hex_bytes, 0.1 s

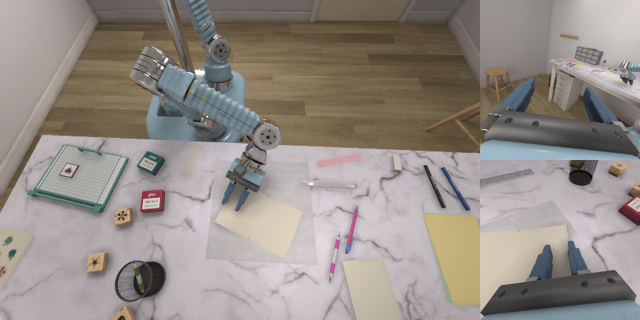R -47 627 169, -43 65 -62, -88 -18 43, 32. L 145 449 1029, 62 7 -78, -78 2 -62, 94. Camera 651, -3 90 44, 100 4 0

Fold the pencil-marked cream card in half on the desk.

80E7F57FB79A80078AB15800800800800800800000
